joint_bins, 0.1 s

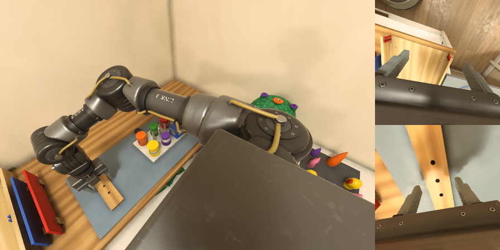R joints 88 1 -112 81 -68 2 -4, 521 -32 853, 0 0 -100, -10 -100 0, 69. L joints -8 123 4 132 -64 20 140, 334 476 1081, 0 0 -100, 0 100 0, 110. Torso joints 764. Base. Head -54 48. Camera 96 -64 1458, 39 -55 -74, -81 -58 0

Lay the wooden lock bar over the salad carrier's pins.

126 127 127 126 129 127 127 159 128 128 128 128 128 128 128 255 128 128 128 128 128 128
